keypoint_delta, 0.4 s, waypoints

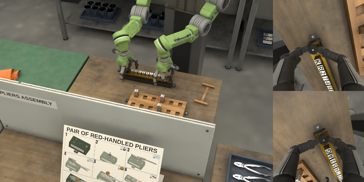R -87 1270 1397, 7 99 8, 64 -11 76, 20, tips 17 -3 142, 18 33 148, -18 60 147, -18 -60 147. L 123 1272 1345, 7 99 9, -65 12 -75, 20, tips 19 2 141, 18 -33 148, -18 -60 147, -18 60 147. Base. Camera 1330, -2 71 70, 100 3 0

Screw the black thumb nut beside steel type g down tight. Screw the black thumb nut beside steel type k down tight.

R498500500510499512493502487t501514492i500471492m500500500r500500500 L500500502508499511492503486t499485490i500526493m500500500r500500500 B500500500
